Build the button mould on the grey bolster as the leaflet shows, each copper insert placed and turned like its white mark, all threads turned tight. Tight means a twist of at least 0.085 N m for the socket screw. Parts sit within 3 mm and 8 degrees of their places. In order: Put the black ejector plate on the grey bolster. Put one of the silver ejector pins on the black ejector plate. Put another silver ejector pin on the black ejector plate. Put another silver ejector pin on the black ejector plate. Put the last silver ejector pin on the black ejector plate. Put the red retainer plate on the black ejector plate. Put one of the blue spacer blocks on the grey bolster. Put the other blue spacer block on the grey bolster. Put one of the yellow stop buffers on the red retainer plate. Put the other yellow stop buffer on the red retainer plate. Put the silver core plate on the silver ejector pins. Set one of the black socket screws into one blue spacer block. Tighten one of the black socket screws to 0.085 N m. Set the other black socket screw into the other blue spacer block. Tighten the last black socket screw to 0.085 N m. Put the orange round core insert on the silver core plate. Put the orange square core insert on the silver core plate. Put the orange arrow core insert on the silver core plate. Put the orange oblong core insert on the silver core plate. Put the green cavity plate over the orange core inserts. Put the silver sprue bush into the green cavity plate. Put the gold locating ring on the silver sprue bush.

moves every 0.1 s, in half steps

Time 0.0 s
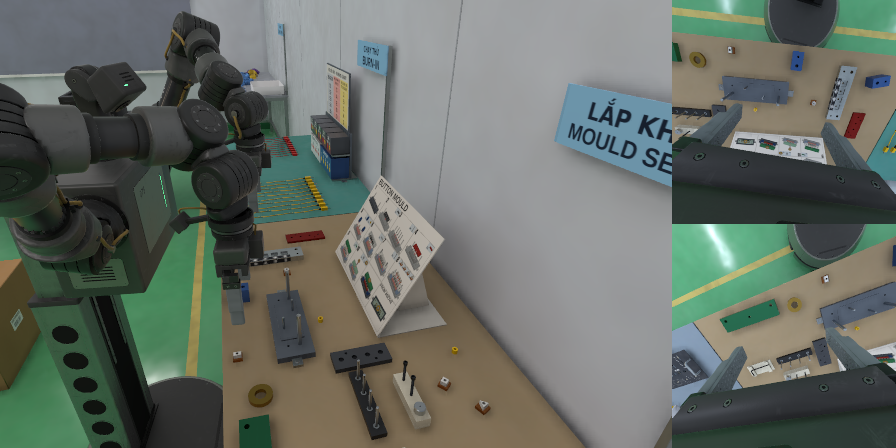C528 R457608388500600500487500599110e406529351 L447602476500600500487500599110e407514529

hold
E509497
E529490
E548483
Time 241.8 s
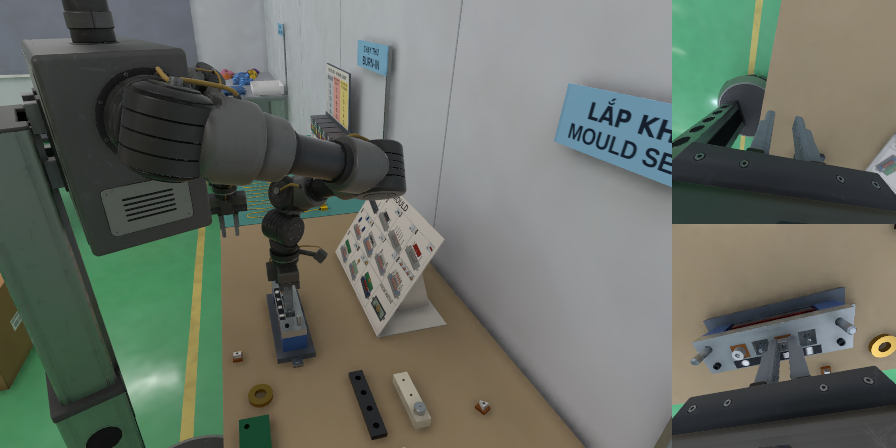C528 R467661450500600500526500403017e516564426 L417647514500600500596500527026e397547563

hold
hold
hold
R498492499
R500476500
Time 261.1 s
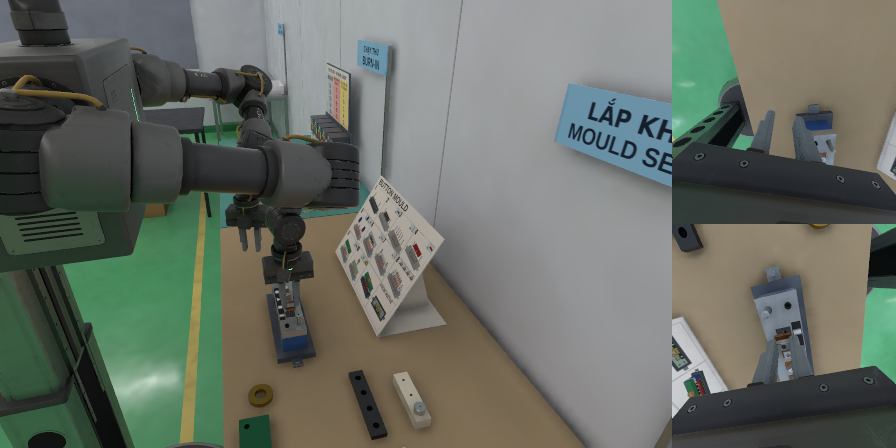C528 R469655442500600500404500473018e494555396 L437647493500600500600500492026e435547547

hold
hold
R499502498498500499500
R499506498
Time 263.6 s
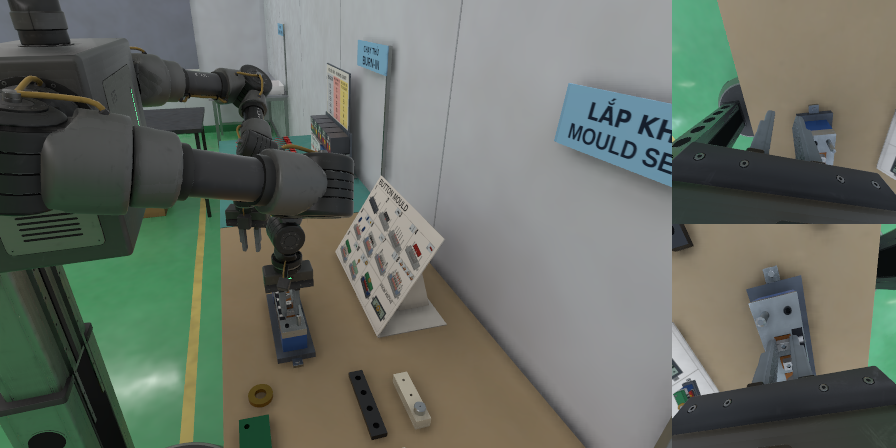C528 R469661442500600499404500474018e492560397 L437647493500600500600500492026e435547547

hold
hold
hold
hold
R501490498
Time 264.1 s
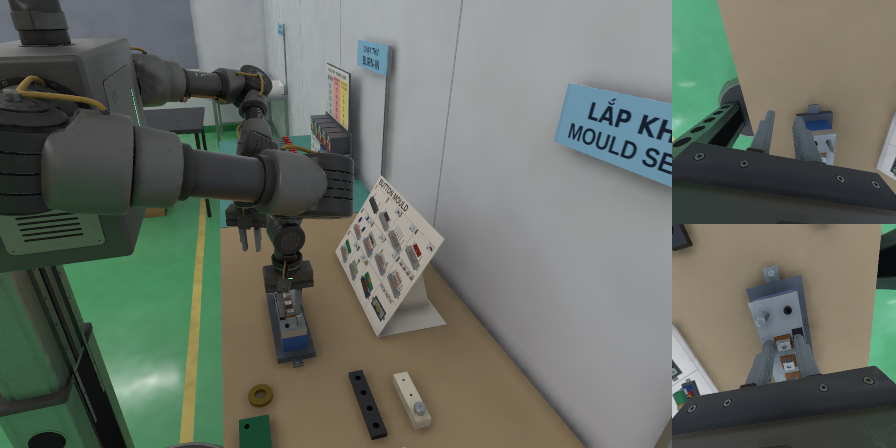C528 R469661442500600499404500474029e491560397 L437647493500600500600500492026e435547547

R501476498
R500462492
R497452480
R496456455e528468467
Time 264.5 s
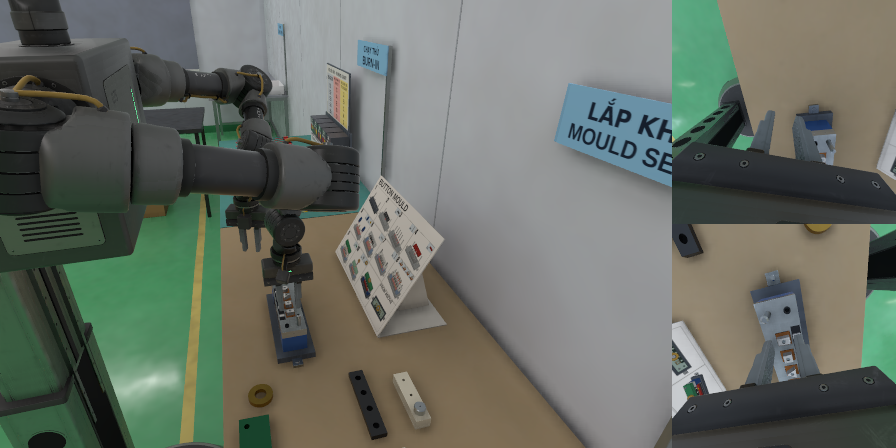C528 R469654440500600499404500474029e494555395 L437647493500600500600500492026e435547547

R495476426e535480445
R493492396500500500540e539492424
R491498379502502501540e539498409
R490498368500502500540
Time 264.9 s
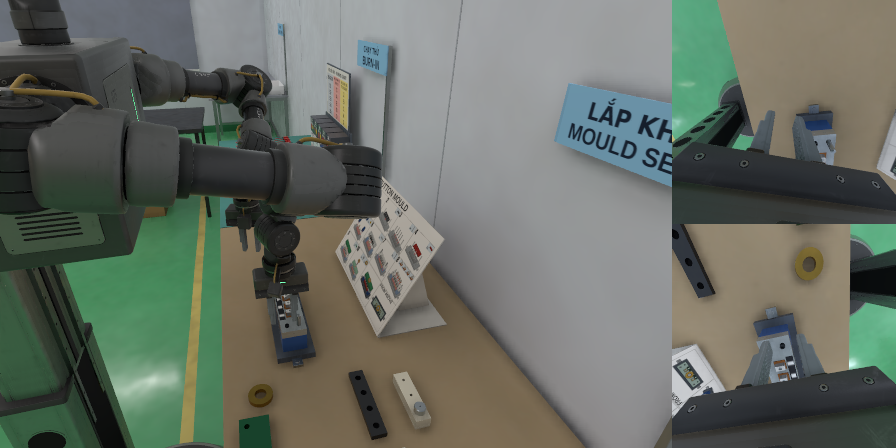C528 R468651421500600500403500474042e502553380 L437647493500600500600500492026e434547547

R489500366499502502532
R489500366
R489500366
R489500366e507504381
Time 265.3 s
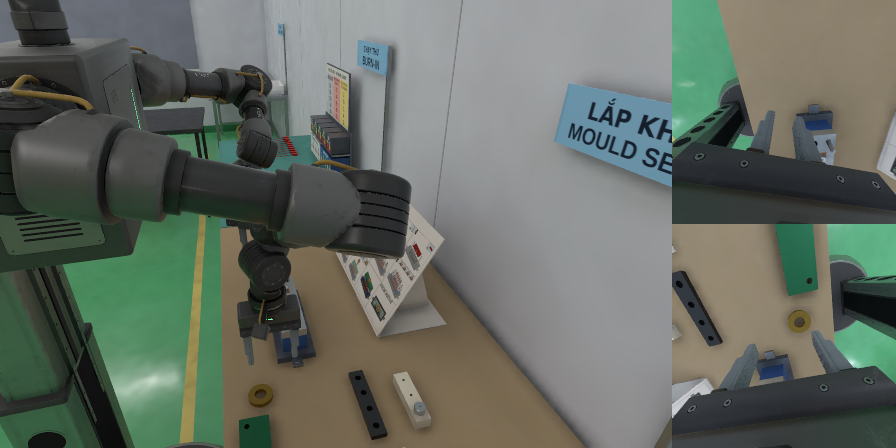C528 R466650393500600500403500475074e507554357 L437647493500600500600500492026e434547547

R489502366500502500500e499500373
R489504374e484514354
R488508382e467526341
R491522402e456530358
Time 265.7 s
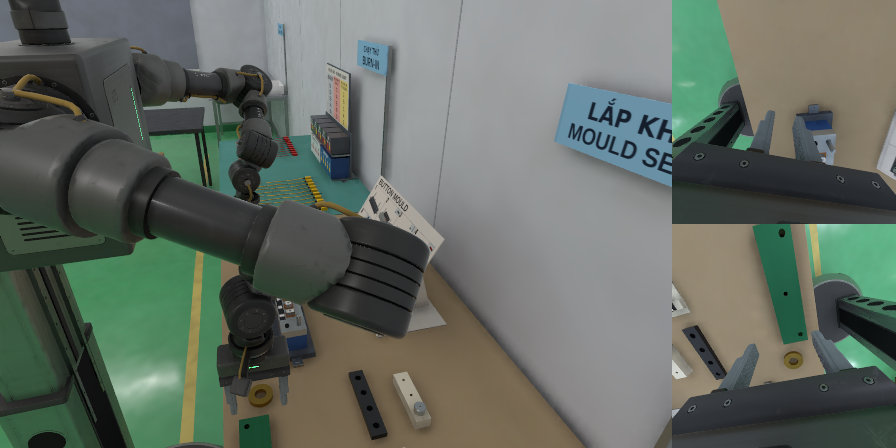C528 R464651366500600500403500476074e504557326 L437647493500600500600500492026e434547547

R495544430e454532393
R498564458e459538428
R499578481
R499570496
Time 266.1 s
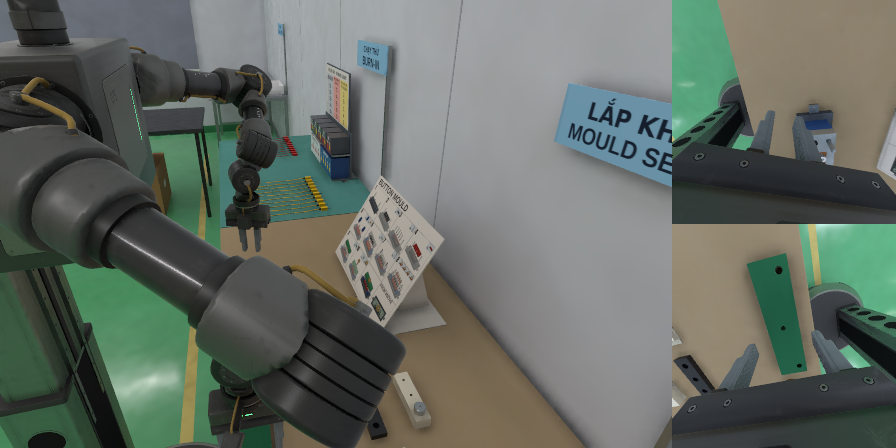C528 R463663356499600500403499476074e496565310 L437647493500600500600500492026e434547547

R500550500
R500526500
R500510500
hold
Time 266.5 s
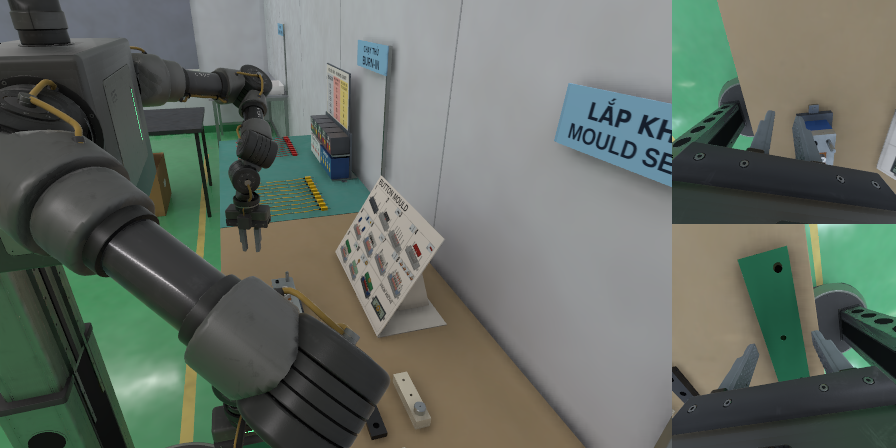C528 R463671355500600500403500476074e493569309 L437647493500600500600500492026e434547547

hold
hold
hold
R500510500500502500500
R500520500
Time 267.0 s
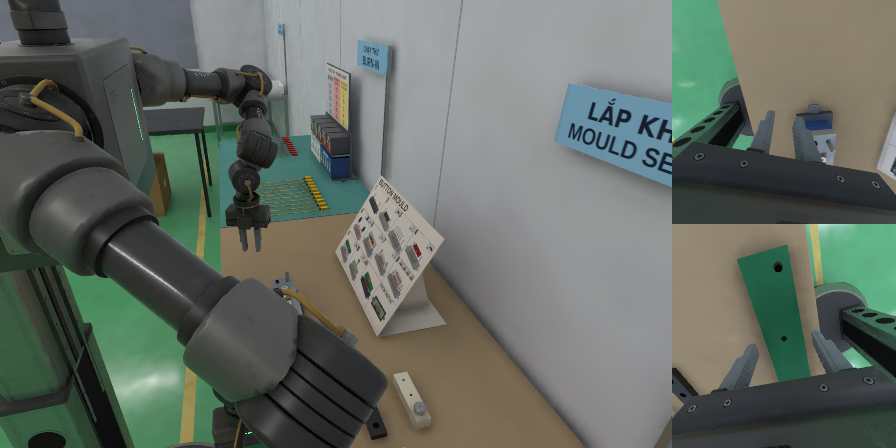C528 R463672355500600500403500477074e493570309 L437647493500600500600500492026e435547547

R499534502
R500540500
R500534500
R500522500
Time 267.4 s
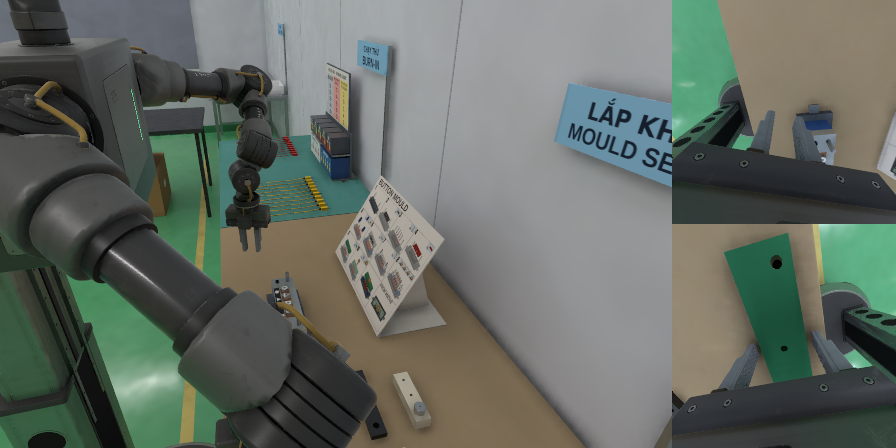C528 R463679356500600500403499477074e491574309 L437647493500600500600500492026e435547547

hold
hold
hold
R500500500501500498471
hold
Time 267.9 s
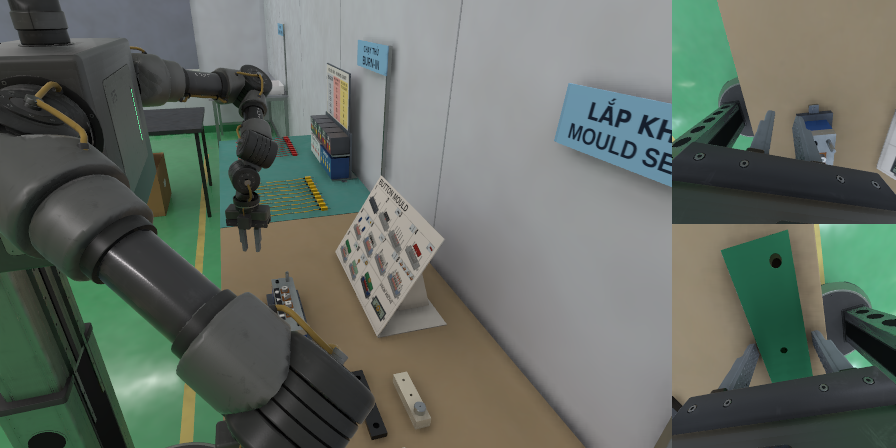C528 R463680356500600500403500477074e490575309 L437647493500600500600500492026e435547547

hold
hold
hold
hold
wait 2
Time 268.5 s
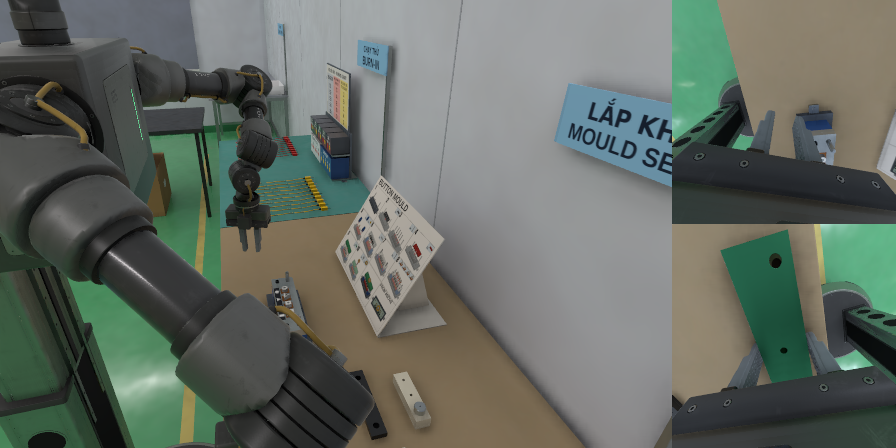C528 R463680356500600500403500477058e490575309 L437647493500600500600500492026e435547547

R500482500 L495500517
R500460500e516474503 L488500540
R499420502 L476500576e403496561
R498388508499496502500 L465502605e364496575
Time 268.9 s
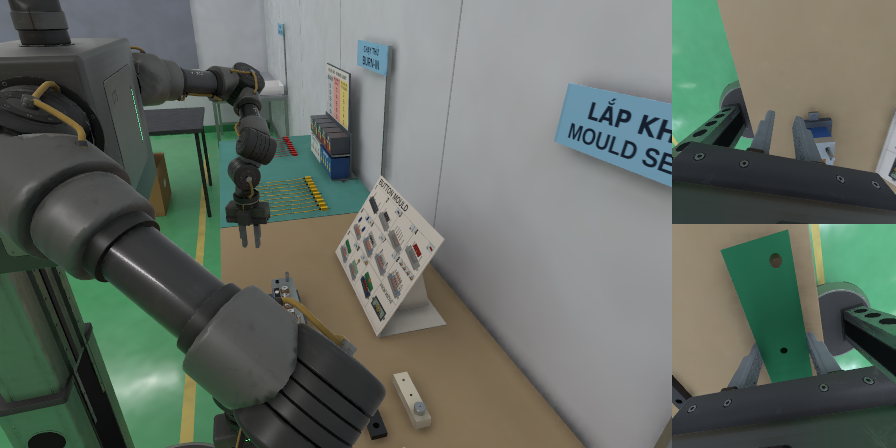C528 R463672355500600500403500477058e493570309 L435647501499600500600501492026e425546553

R498380522500482500500 L463502612e360488566
R500394537500468500500 L467502599e385480546
R503430555498450499500 L480502567e426482526
R507458571498432499500 L488500540
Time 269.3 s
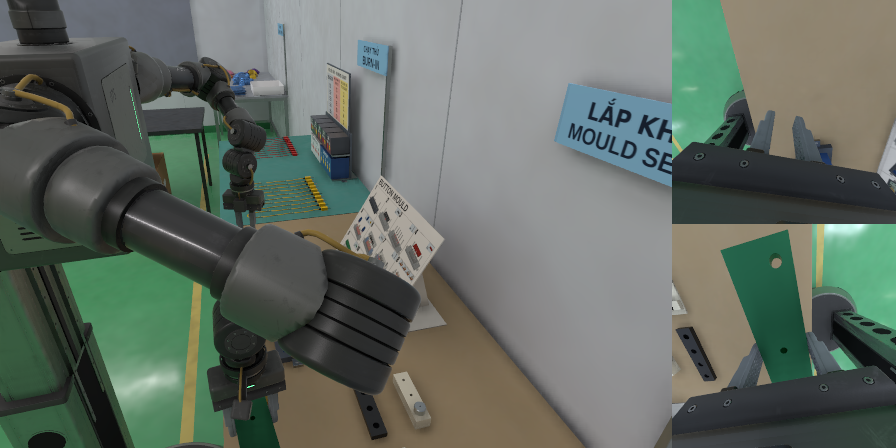C528 R463651363500600500410500456058e503558321 L428648521500600500600500492026e400543563

R507482583500420500500 L497500518
R505492591500416500500
R502494594500416500500
R499494596500416500500
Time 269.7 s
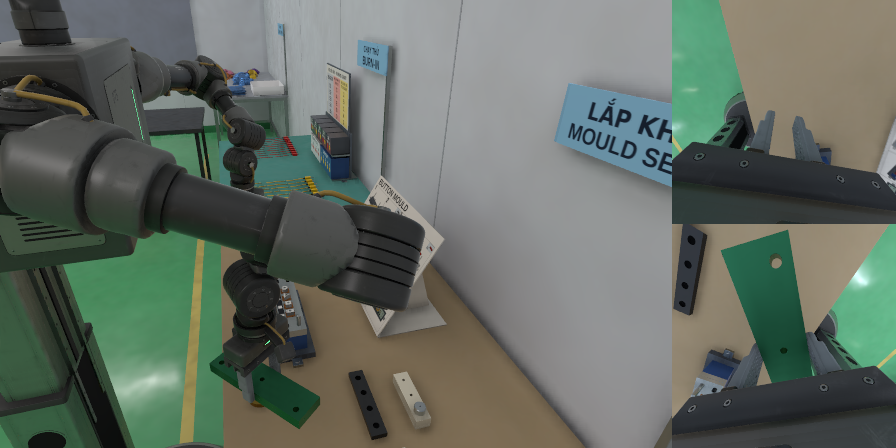C528 R464649381500600499451500413058e507557344 L428648523500600500600500492026e398543564

R502496594502416501500e500492594
R504496595502414501500e494490592 L500500500
R504496593502416501500e491486587
R503494590501416498500e488488584
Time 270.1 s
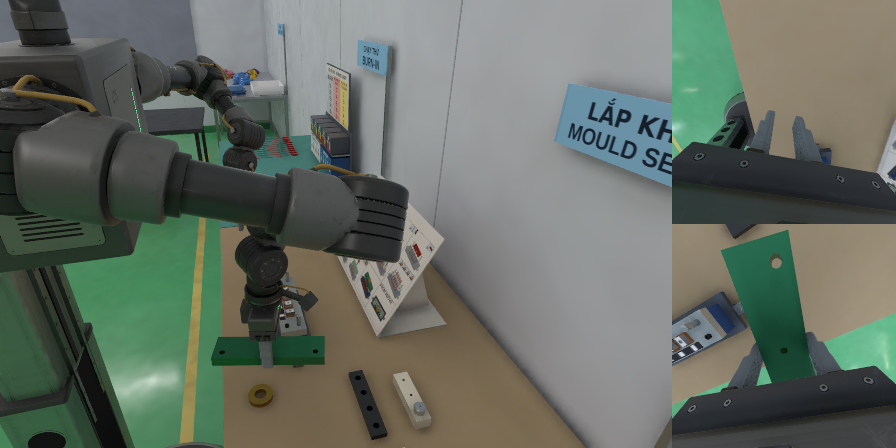C528 R464649400500600500510500401058e506556363 L428648523500600500600500492026e398543564

R502494592501414498500e484488583
R502494592502416501500e481482580
R502496592502416501500e480478577
R503496590500416500500e476480576
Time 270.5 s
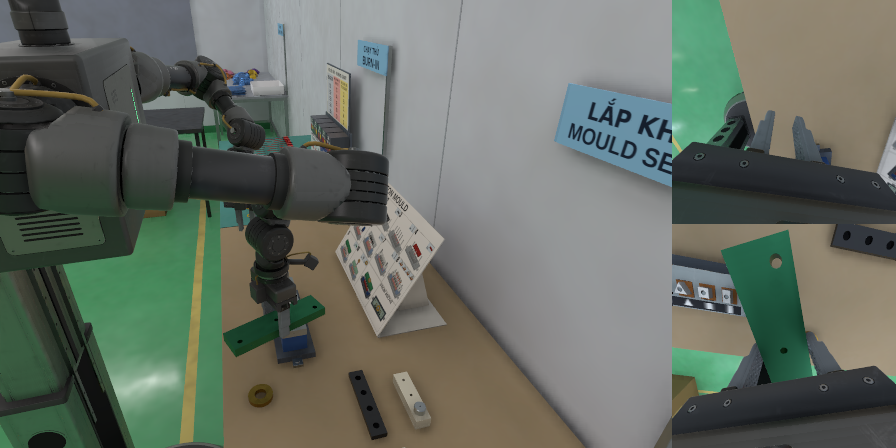C528 R465649420500600500567500426058e502553381 L428648523500600500600500492026e398543564

R503496590500414500500e471480577
R502494592502414499500e468478576
R504494593502414499500e464476575
R503494588502418499500e463494562
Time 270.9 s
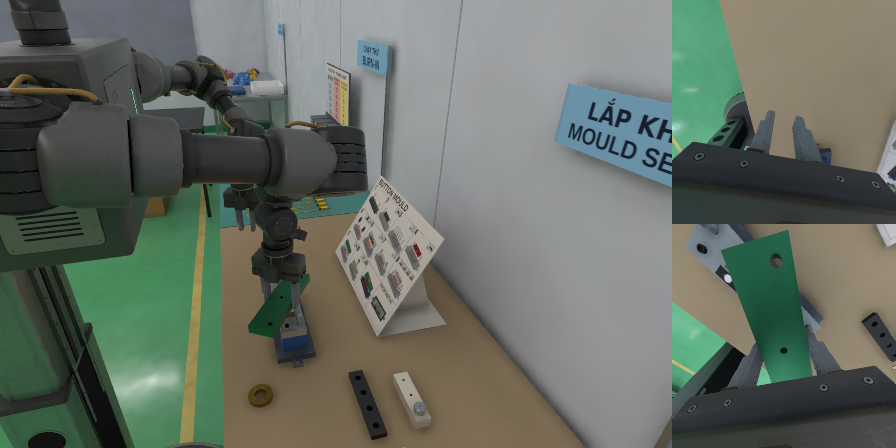C528 R465649439500600499598500479058e495548397 L428648523500600500600500492026e398543564

R502498578502428501500e465512550
R501502561502442501500e471518535
R503508538502462501500e478518525
R501512519500480500500e485514514
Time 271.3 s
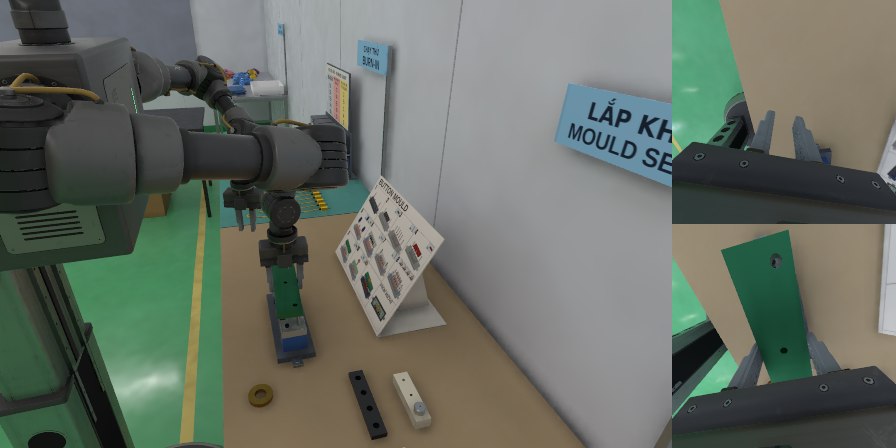C528 R466650453500600500597500522058e488551405 L428648523500600500600500492026e398543564

R500508506e494506505
Re500500500
hold
hold
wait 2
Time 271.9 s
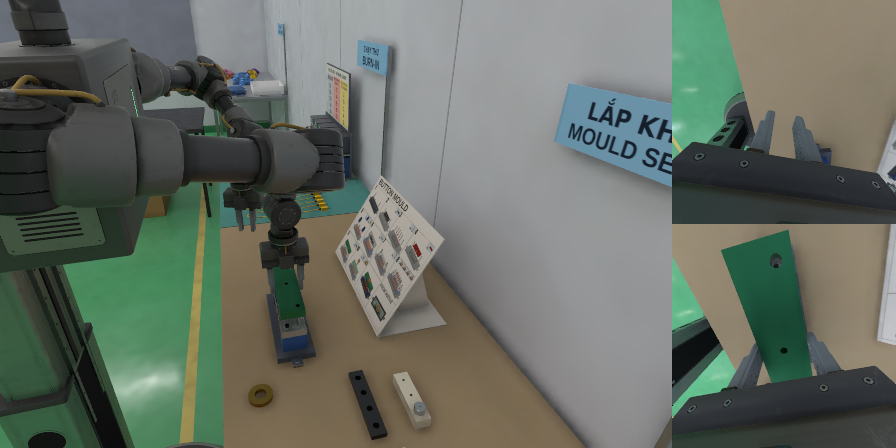C528 R466652454500600500597500525058e487553406 L428648523500600500600500492026e398543564

R499496498
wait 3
R499500498500498500500
R499504498
R498506499500498500500e500516492
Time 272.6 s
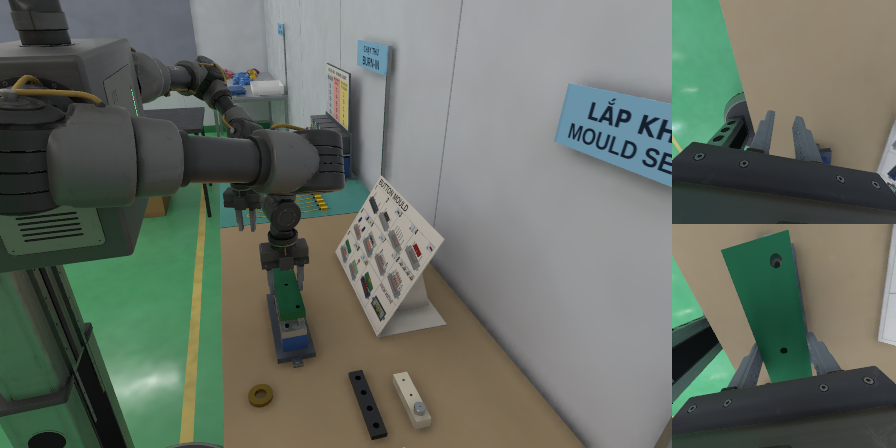C528 R466653453500600500597500526058e487553405 L428648523500600500600500492026e398543564

R498506499e498524491
R501506498
R501508498
R498508499
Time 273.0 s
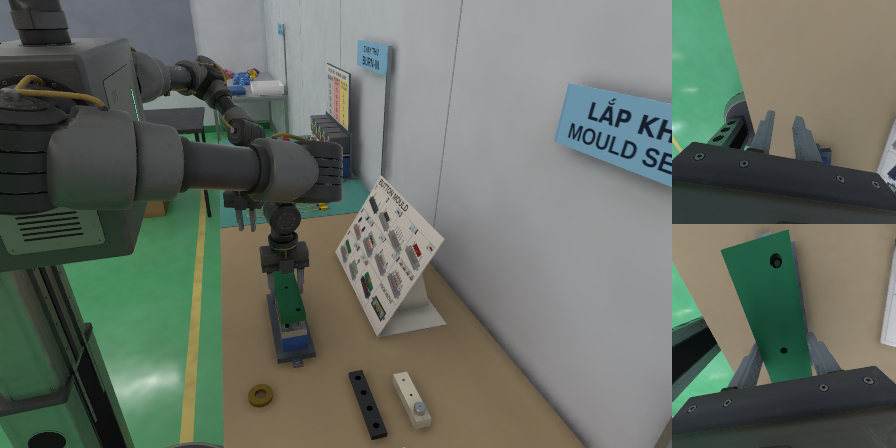C528 R466655453500600500596500526058e487557404 L428648523500600500600500492026e398543564

R498506499
R498506499
R498508499
R498508499
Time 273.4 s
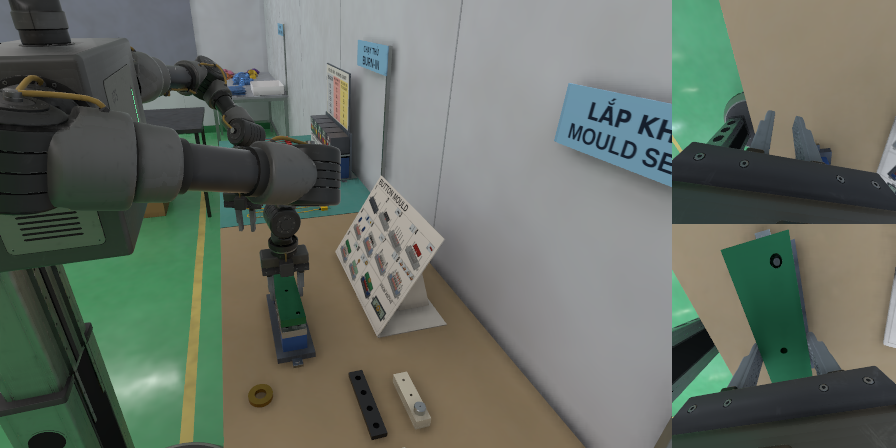C528 R466657453500600499597500526058e486559405 L428648523500600500600500492026e398543564

R498506499
R498506499
R498506499
R499506498
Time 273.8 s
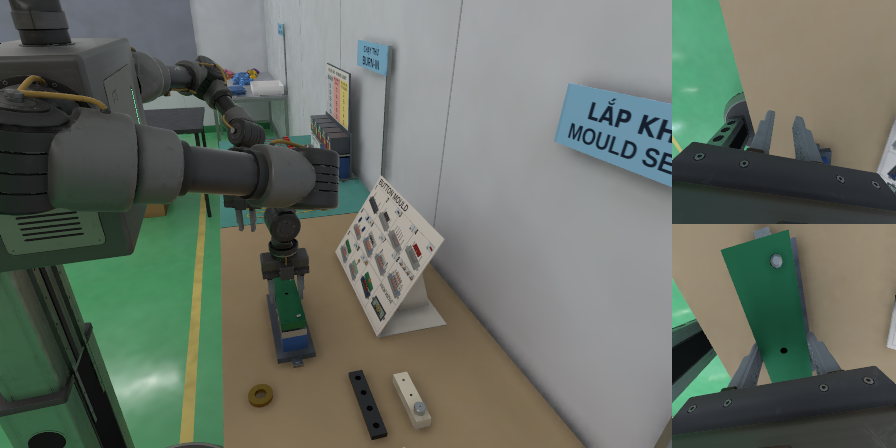C528 R466659453500600500597500526058e485560405 L428648523500600500600500492026e398543564

R499506498
R499506498
hold
hold
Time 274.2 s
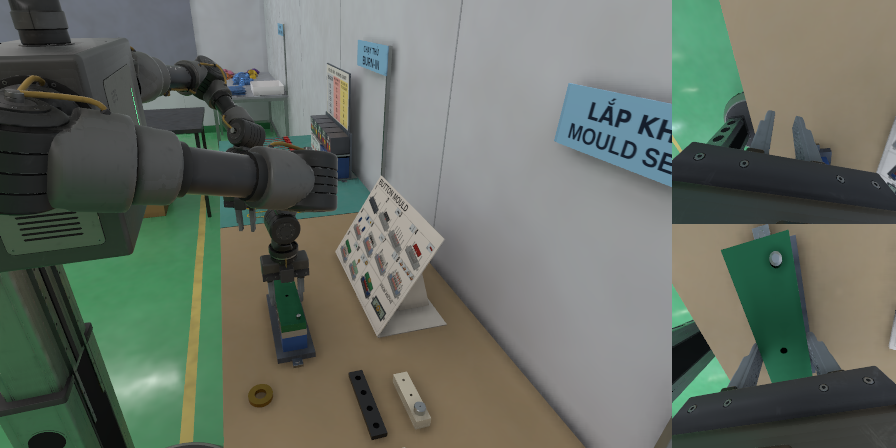C528 R466661453500600500597500526058e485561405 L428648523500600500600500492026e398543564

R500496500500500500500
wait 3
R498500499500500500510
hold
hold
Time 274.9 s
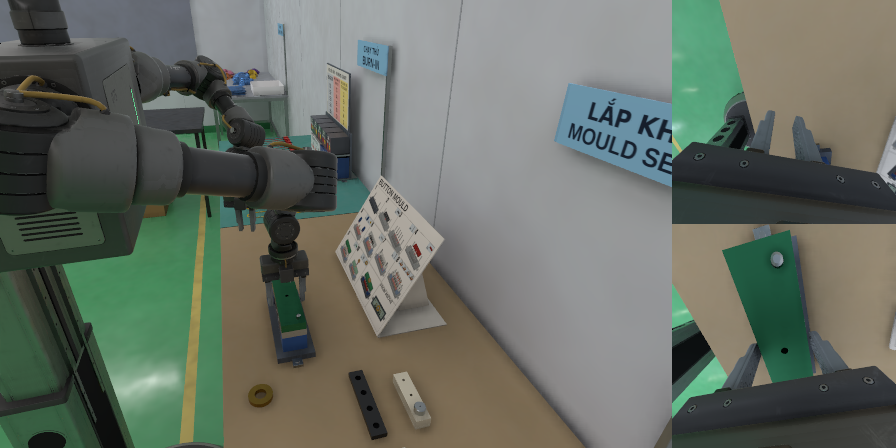C528 R465661453500600500596500526068e485561405 L428648523500600500600500492026e398543564

R501500498
R501494498
R501480498
R504464495
R514454487500504500500
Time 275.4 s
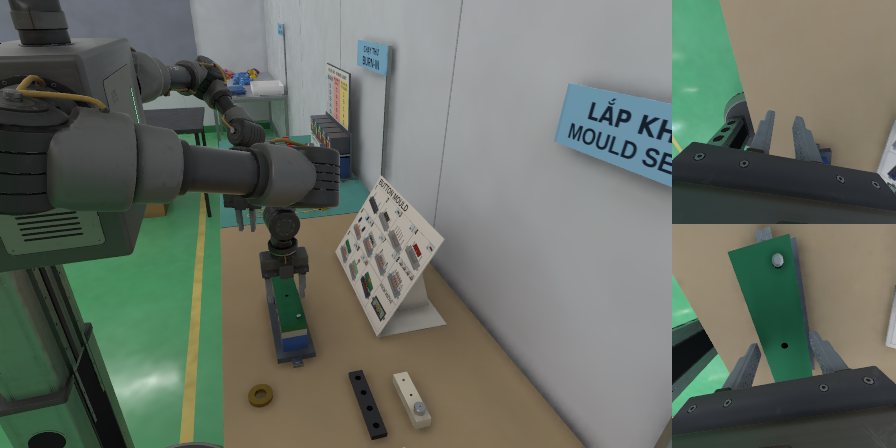C528 R466657453500600500597500526068e486558404 L428648523500600500600500492026e398543564

R531456472500508500500
R555474447500516500500
R576490426500524500472
R590498412500528500500
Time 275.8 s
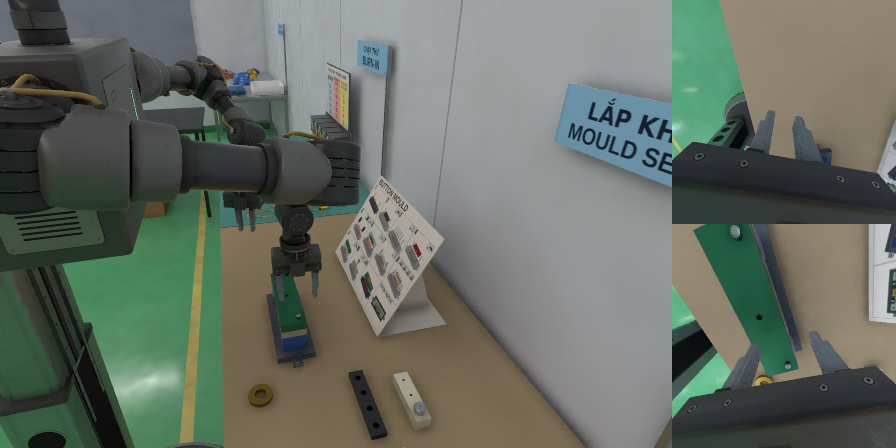C528 R476651443501600500599500515065e496554393 L427648523500600500600500492026e398543564

R598500406500532500500
R599500404499532502500
R598500406500530500500
R600500406500530500500
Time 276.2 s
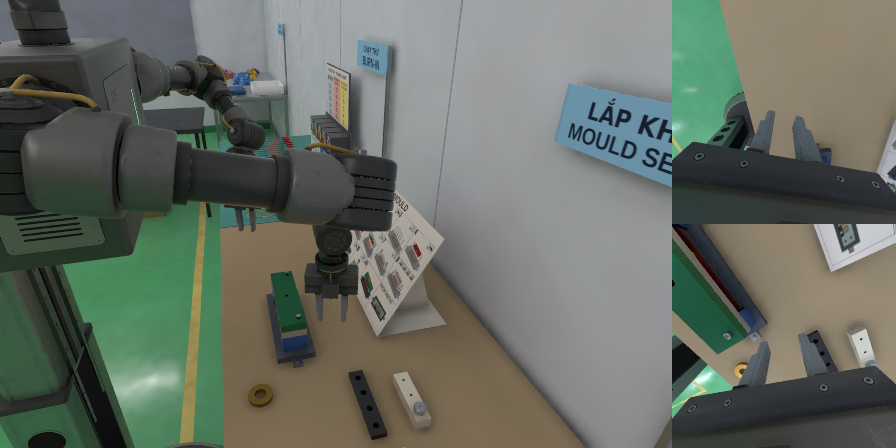C528 R497651424500600500600500493040e505552371 L428648523500600500600500492026e398543564

R601500404500532500500
R601498402500532500500
R596500405500532500500
R598500406500532500500
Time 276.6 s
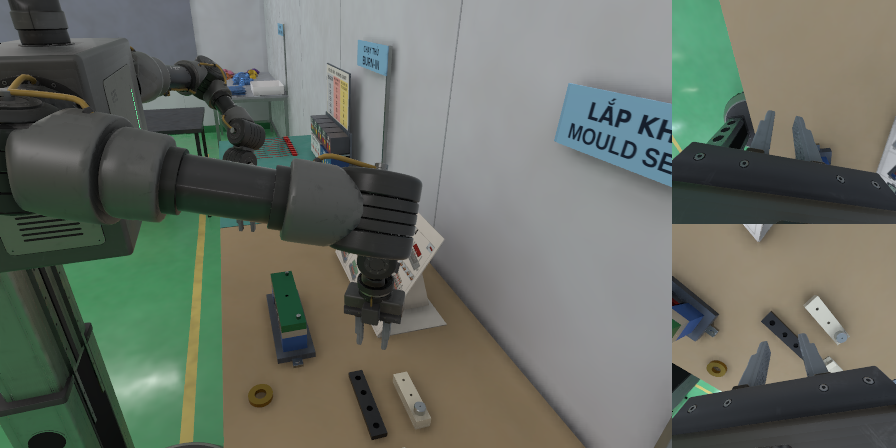C528 R518651404500600500595500470040e508550353 L428648523500600500600500492026e398543564

R595504409500530500500
R581514423501524498500
R563530439501520498500
R538550461500512500500
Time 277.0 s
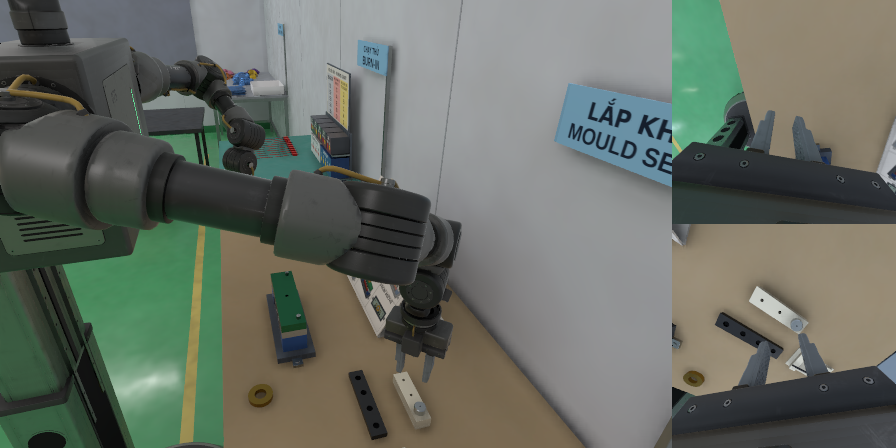C528 R535654388500600501588500453040e508551344 L428648523500600500600500492026e398543564

R523560478498506499500
R509550492
R502532501501502498500
hold
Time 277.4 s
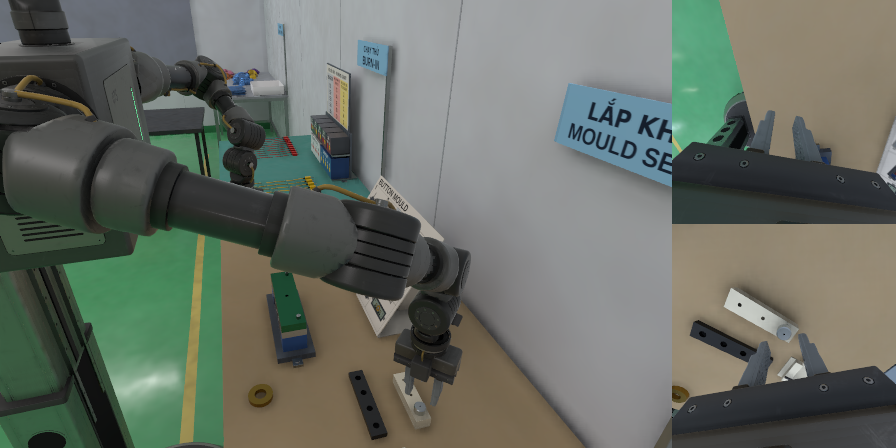C528 R538664385500600500587500450040e507558347 L428648523500600500600500492026e398543564

hold
hold
hold
R500500500
hold
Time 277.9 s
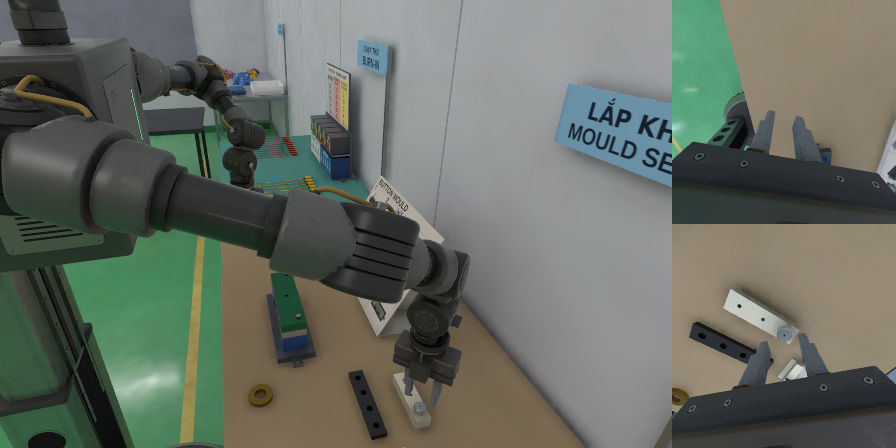C528 R538664385500600500587500450040e506558347 L428648523500600500600500492026e398543564

hold
R500500500
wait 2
R500510500
R500520500
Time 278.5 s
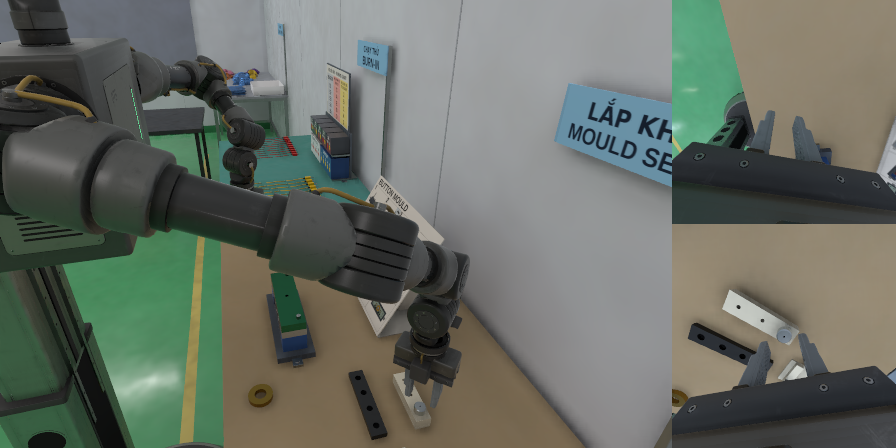C528 R538666385500600500587500450040e506559347 L428648523500600500600500492026e398543564

R500532500
R500538500
R500534500
R500522500
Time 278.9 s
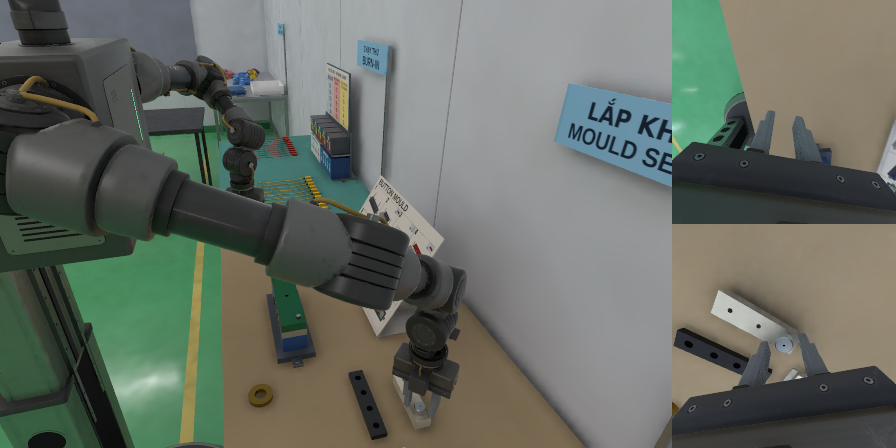C528 R538673385500600500587500450040e504564351 L428648523500600500600500492026e398543564

R501510502
hold
hold
R499500498500500500471
hold
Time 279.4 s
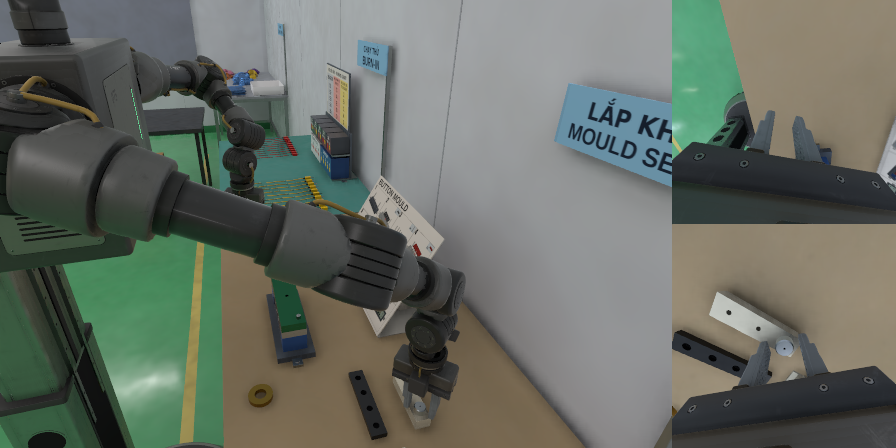C528 R538673385500600500587500450040e504565351 L428648523500600500600500492026e398543564

hold
hold
hold
hold
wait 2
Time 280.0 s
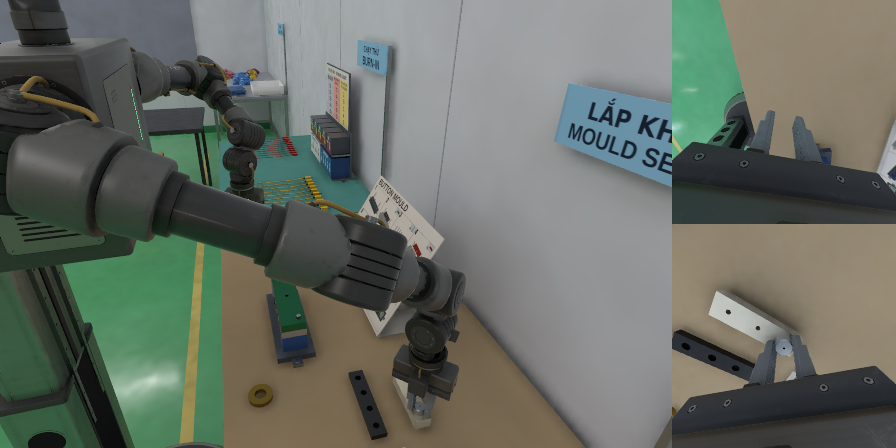C528 R538674385500600500587500450023e504565351 L428648523500600500600500492026e398543564

R500484500
R500466500
R500446500
R499430502
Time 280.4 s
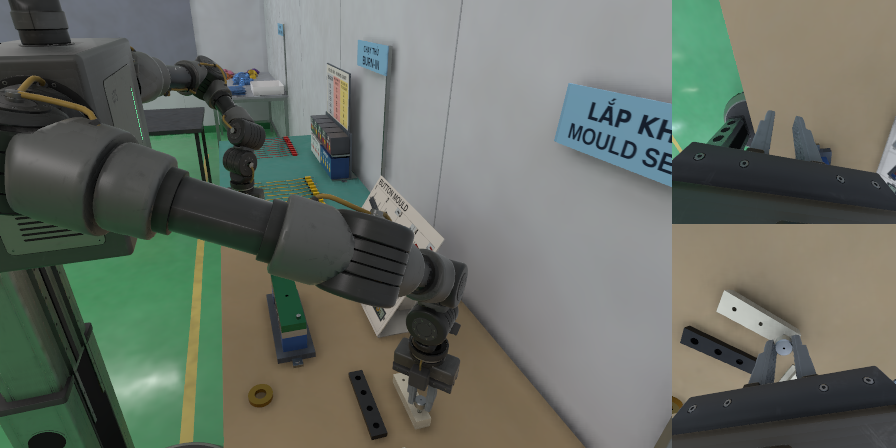C528 R538667385500600500587500450023e506561348 L428648523500600500600500492026e398543564

R491412508
R480404517e518432480
R462416537
R443440552
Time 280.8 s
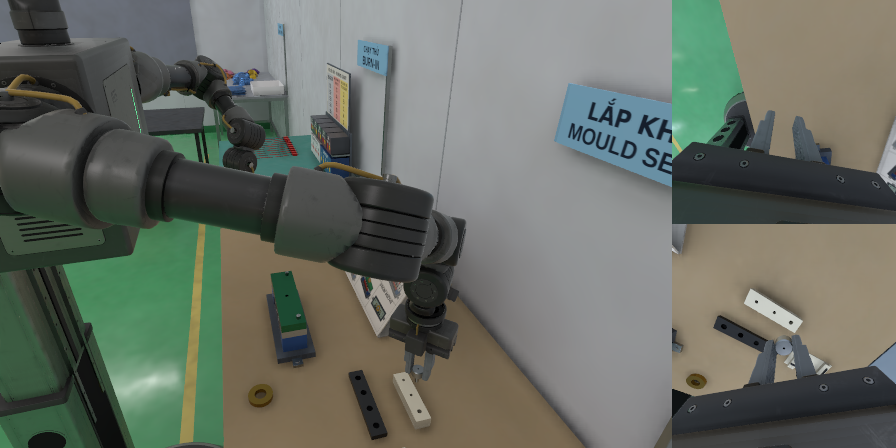C528 R534649389501600501587500450023e509548343 L428648523500600500600500492026e398543564

R426468570
R413486583
R405496591
R402500592
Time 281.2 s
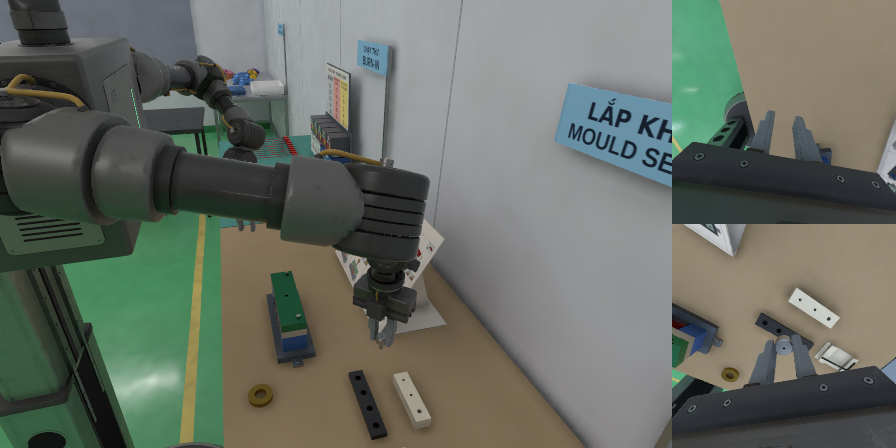C528 R517645405500600500587500450023e509548352 L428648523500600500600500492026e398543564

R402500592
R402498592
R403498590
R405500589e475492607
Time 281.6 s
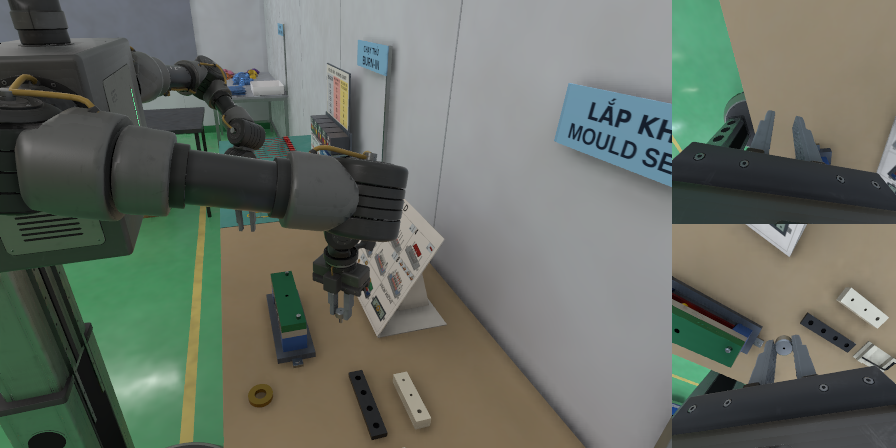C528 R497645424500600500587500450023e506552369 L428648523500600500600500492026e398543564

R405500591e468488611
R407498590
R408500586
R414502579
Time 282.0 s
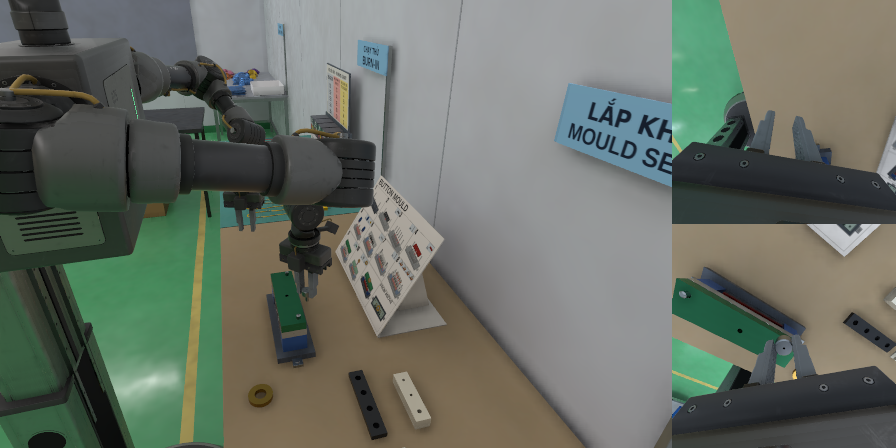C528 R477645443500600500587500450023e497551391 L428648523500600500600500492026e398543564

R431508565
R451516548
R472522525
R489522509
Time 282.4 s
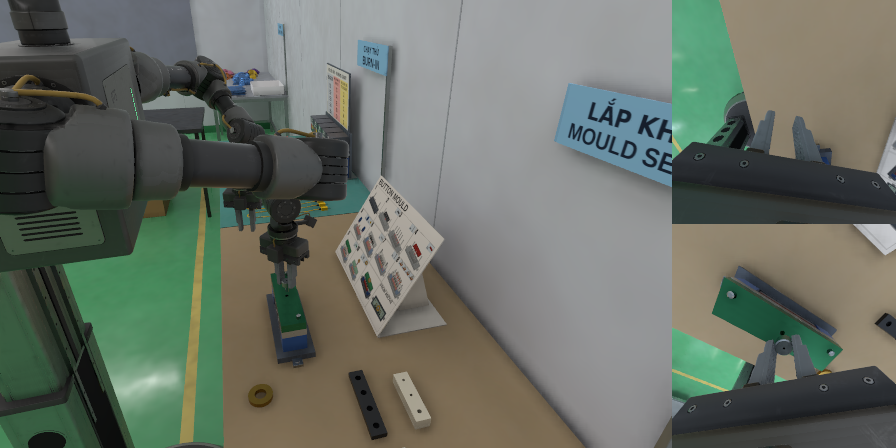C528 R466648453500600500587500450023e489555403 L427648523500600500600500492026e398543564

R498514501
R500506500
hold
hold
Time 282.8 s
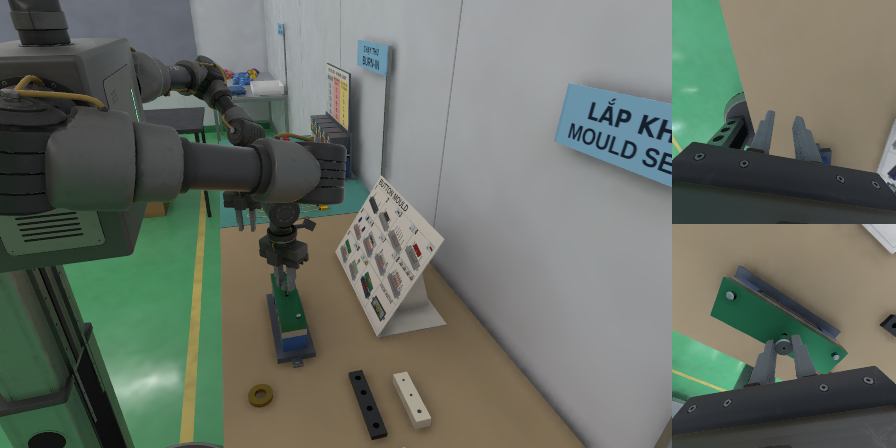C528 R465650454500600500587500450023e488556403 L428648523500600500600500492026e398543564

hold
R501502498
R501506498
R501510498
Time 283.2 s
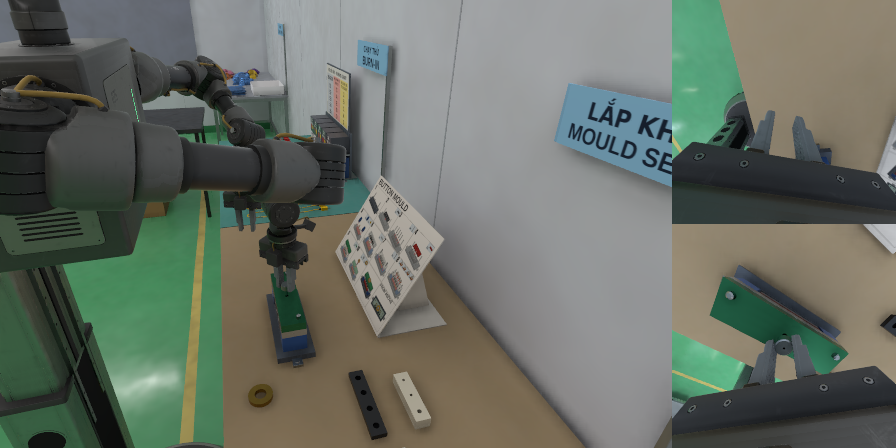C528 R465651453500600500587500450023e488557403 L428648523500600500600500492026e398543564

R501510498
R500508500
R500508500
R500510500
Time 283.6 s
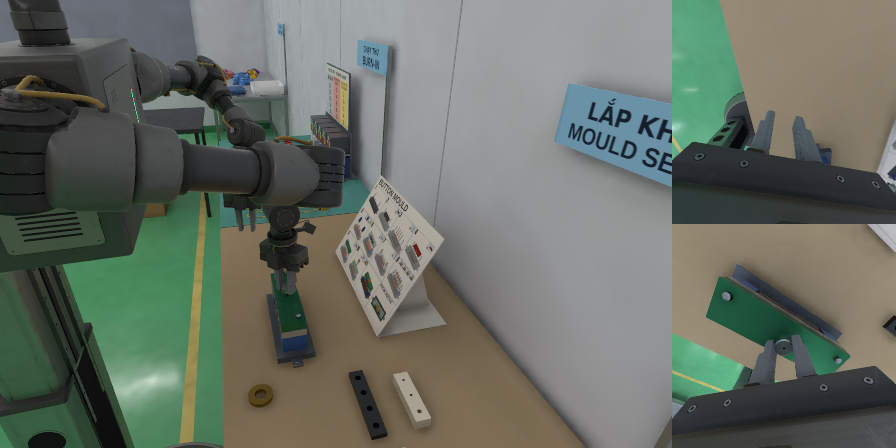C528 R466653453500600500587500450023e488558403 L428648523500600500600500492026e398543564

R500510500
R498510499
R498510499
R501510498
